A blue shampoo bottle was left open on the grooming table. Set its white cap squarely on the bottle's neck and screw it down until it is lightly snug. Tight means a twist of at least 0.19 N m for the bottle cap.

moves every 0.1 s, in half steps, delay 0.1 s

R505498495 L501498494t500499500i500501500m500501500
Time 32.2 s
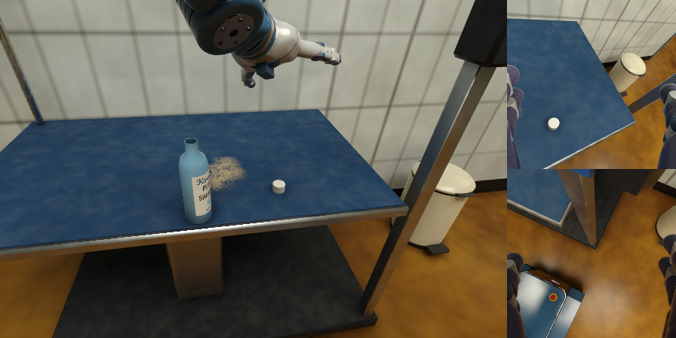C534 R636532371467586539578502562126t500425646i512574647m488574647e680436280 L516531375542545579590469469126t500575645i512426647m488426647e489455260

R507496494 L497502497497498503500t500488500i500512500m500512500
L499510504489498505500
L504520509482496510500t500489500i500511500m500511500
L511526510475494514500t500493499i500511499m500511499
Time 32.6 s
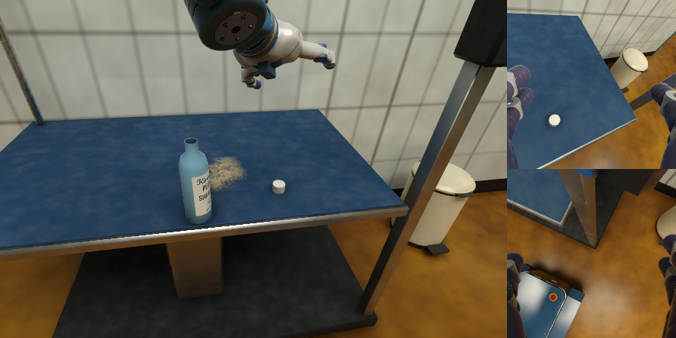C534 R636532370468586539579502562126t500425646i512574647m488574647e680436280 L516533376539552576592471472108t500563646i512438647m488438647e494452264

L513532509471494517500t500494500i500511500m500511500
L513536511469492518500t500494500i500511500m500511500
L513540513470488520500t500494500i500512500m500512500
L514542517472486521500t500493500i500512500m500512500
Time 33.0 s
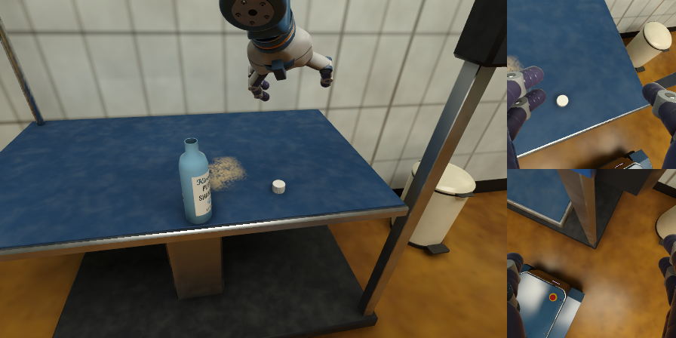C534 R636532370468586539579502562126t500425646i512574647m488574647e680436280 L519540379530569566595477482090t500557646i512449647m488449647e506448272

L517548519475486523500t500492500i500511500m500511500
L517556519475484523500t500491500i500505500m500505500
L517566519476482520500t500491500i500504500m500504500
L515578519476480518500t500491500
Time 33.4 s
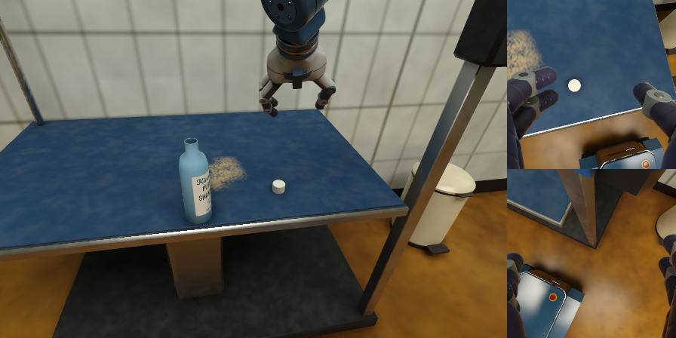C534 R637532370468586539579502562126t500425646i512574647m488574647e680436280 L522553384509585551600492497069t500546646i512460647m488460647e528450288

L508590517479480513500t500501500i500503500m500503500
L499596515480480511500t500491499i500510499m500510499
L490596511485480506500t500496500i500503500m500503500
L488586509488482503500t500487498i500507499m500507499
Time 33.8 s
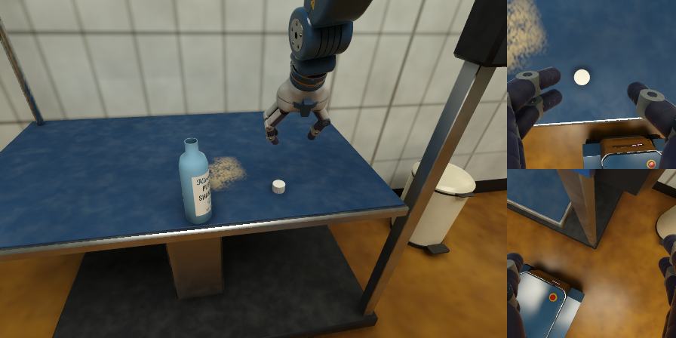C534 R637532370468586539579502562126t500425646i512574647m488574647e680436280 L522573387496592538599500511055t500539645i512467646m488467646e535463302

L489568507494486499500t500501500i500495500m500495500
L493550506498490499500t500502500
L497530503
L500512500500498500500
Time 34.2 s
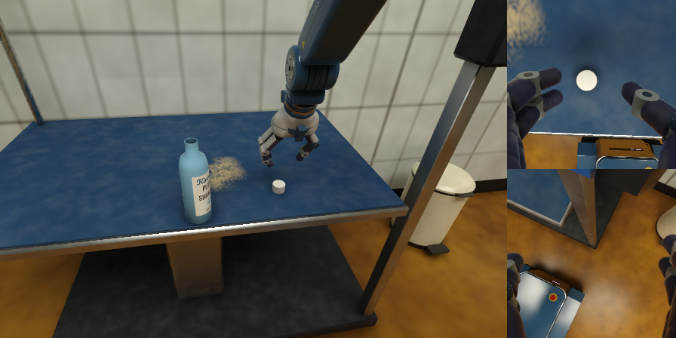C534 R636532370468586538579502562126t500425646i512574647m488574647e680436280 L520585389494594534598500518058t500538645i512463646m488463646e534472308

hold
hold
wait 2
L501496496
L501494494
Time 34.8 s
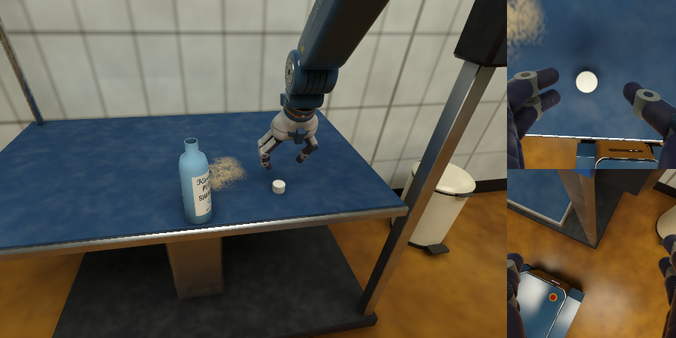C534 R636532370468586538579502562126t500425646i512574647m488574647e680436280 L520586389493594534598500518059t500539645i512462646m488462646e534473308

hold
hold
hold
L500508498492500500500t500495500i500505500m500505500
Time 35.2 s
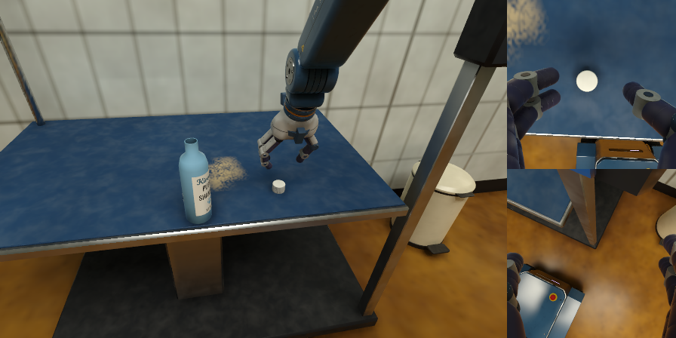C534 R636532370468586538579502562126t500425646i512574647m488574647e680436280 L520585389493594534598500518059t500539645i512462646m488462646e534472308

L496522499483500498500
L494534499474500494500t500495500
L494542499470498493500t500495500i500505500m500505500
L496544499468498493500t500498500i500501500m500501500
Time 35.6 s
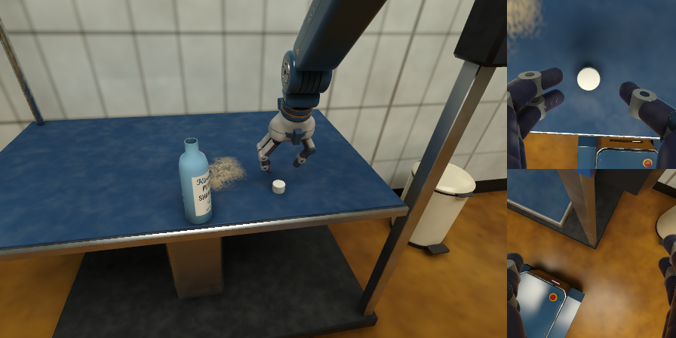C534 R637532370468586539579502562126t500425646i512574647m488574647e680436280 L519589389495597524598500518051t500534645i512466646m488466646e533478311

L497542495470498495500t500495499i500504500m500504500
L499538488476498495500t500498500i500501500m500501500
L502536483483498496500t500495500i500504500m500504500
L502528483491500498500t500499500i500501500m500501500
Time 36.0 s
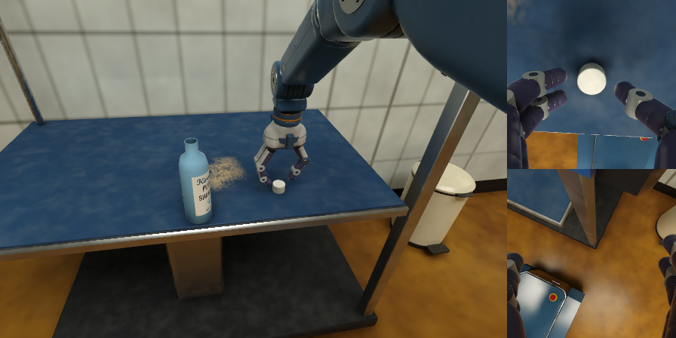C534 R636532371468586539579502562126t500425646i512574647m488574647e680436280 L518599389499600502598500520043t500530645i512470646m488470646e531497315

L503516485t500501500
L504508483
L504502483
hold
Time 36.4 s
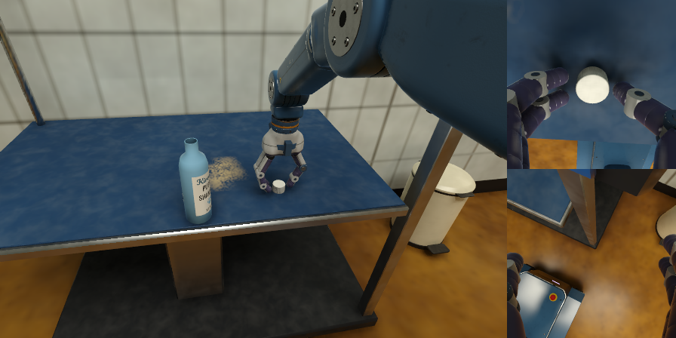C534 R636532370468586538579502562126t500425646i512574647m488574647e680436280 L519603389500600499598500520042t500530645i512471646m488471646e531503316

Lt500495500i500505500m500505500
Lt500489500i500511500m500511500
L504502481t500489500i500511500m500511500
Lt500495500i500504500m500504500
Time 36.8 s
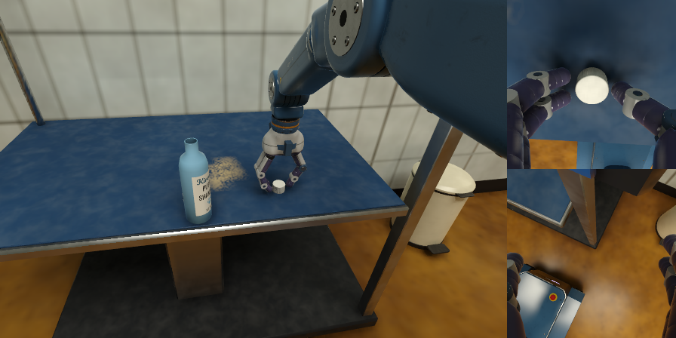C534 R636532370468586538579502562126t500425646i512574647m488574647e680436280 L518603389500600499598500520034t500526645i512475646m488475646e531503316

Lt500497499i500502499m500502499
Lt500494498i500504499m500504499
Lt500493497i500506498m500506498
hold
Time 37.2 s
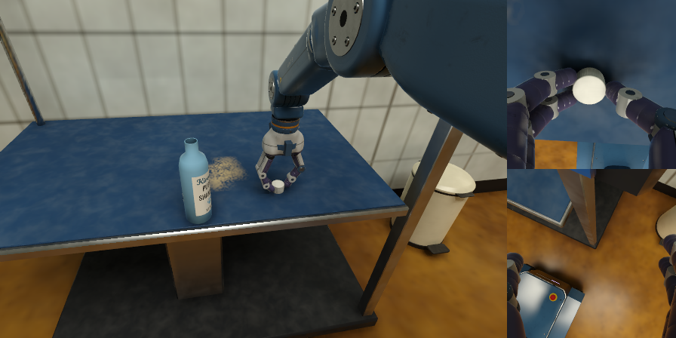C534 R636532370468586538579502562126t500425646i512574647m488574647e680436280 L518603389500600499598500520025t500521645i512479646m488479646e531503316

Lt500492497i500507498m500506498
Lt500493498
hold
L504498481
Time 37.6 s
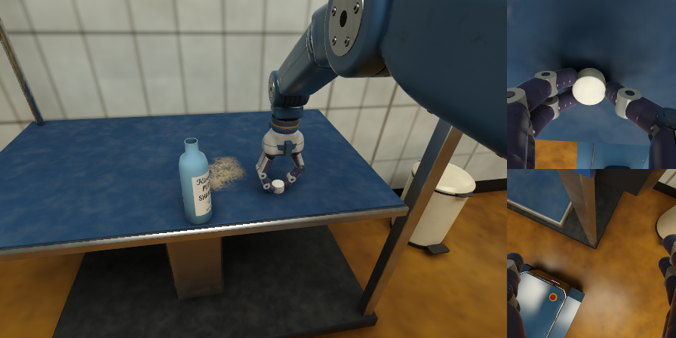C534 R636532370468586538579502562126t500425646i512574647m488574647e680436280 L518603389500600499598500520023t500520645i512480646m488480646e531503316

L502482483500492500500
L501462485504484499500
L499440488506476499500
L498426484507470496500
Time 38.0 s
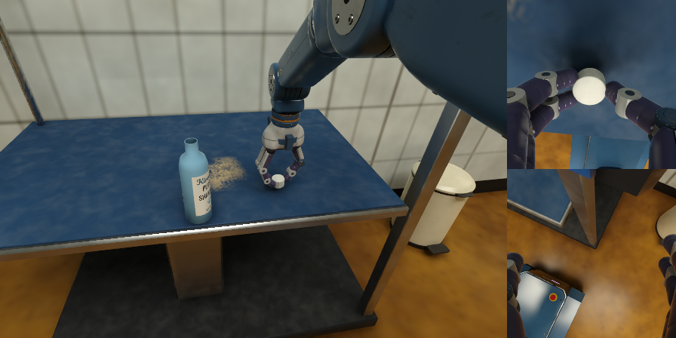C534 R636532371468586538579502562126t500425646i512574647m488574647e680436280 L518598390500600502596499527023t500520645i512480646m488480646e531499316

L496418482507466496500
L490416482507464496500
L484412483507462496500
L479414480507464494500
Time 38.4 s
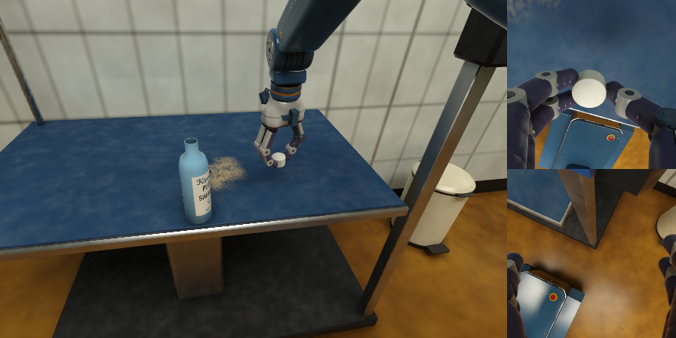C534 R637532370468586538579502562126t500425646i512574647m488574647e680436280 L516579387502600509585494553023t500520645i512480646m488480646e529478310

L472418476509464494500
L467420473509462494500
L459426467506462492500
L452434462506464492500
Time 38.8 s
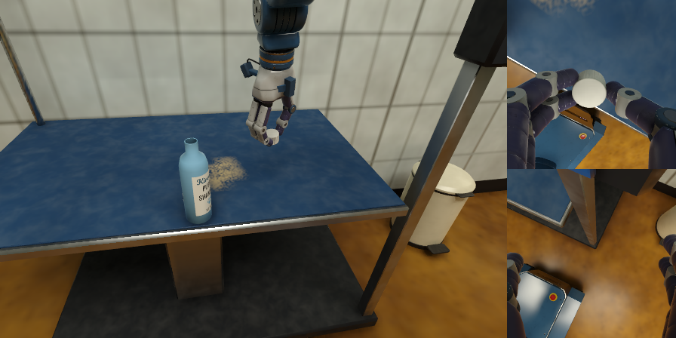C534 R637532370468586538578502562126t500425646i512574647m488574647e680436280 L509563383504599515568486572023t500520645i512480646m488480646e524464301

L443444458506464492500
L437452453506464492500
L432462448506464492500
L430470447506464492500
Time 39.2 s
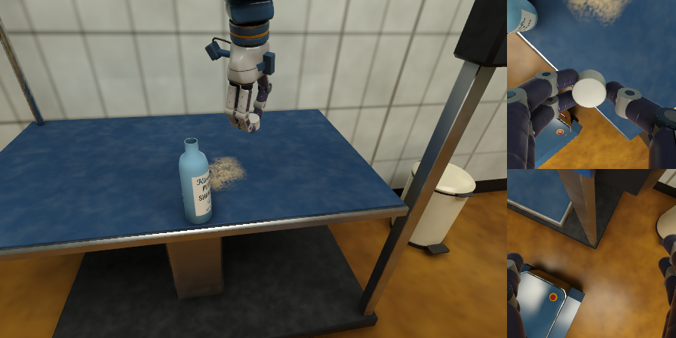C534 R636532370467586538578502562126t500425646i512574647m488574647e680436280 L497553375505597522546478586023t500520645i512480646m488480646e513456289

L427476445506462490500
L427484445506464490500
L435490450504468491500
L447494457502474493500
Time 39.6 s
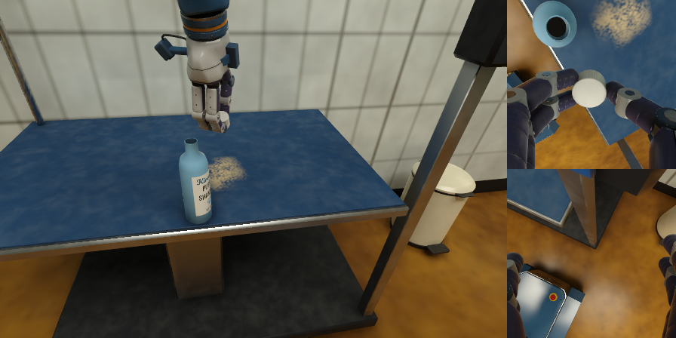C534 R636532370467586538578502562126t500425646i512574647m488574647e680436280 L483550365507596528522471593023t500520645i512480646m488480646e498455275

L461496466501480496500
L473498474501486498500
hold
hold
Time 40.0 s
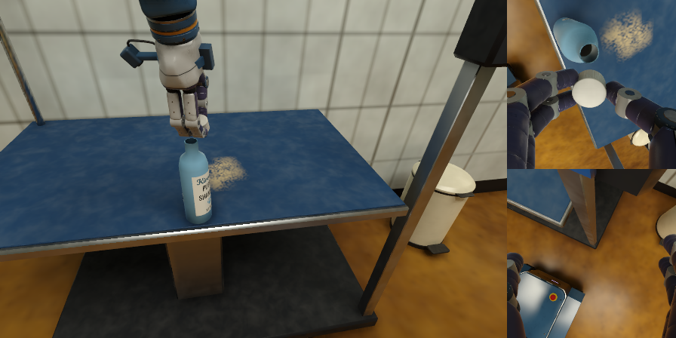C534 R637532370467586538579502562126t500425646i512574647m488574647e680436280 L478550361507595531512469594023t500520645i512480646m488480646e493456269

L498498492498500500500
hold
hold
hold
hold
